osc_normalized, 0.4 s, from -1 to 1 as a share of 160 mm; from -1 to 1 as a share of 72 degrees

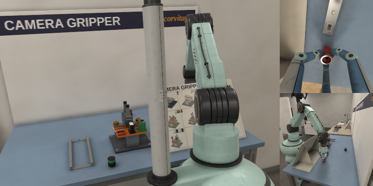R 491 -185 44, 0 0 -100, 96 -27 0, 26, tips 0 -19 146, 19 10 146, -20 11 146. Base. Camera -625 420 574, 92 -26 -30, -29 -96 -4

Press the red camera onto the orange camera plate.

[0.000, 0.001, 0.124, 0.000, 0.000, 0.000, 0.84, 0.000, 0.000, 0.000, 0.000, 0.000, 0.000, 0.000, 0.000, 0.000, 0.000, 0.000, 0.000]
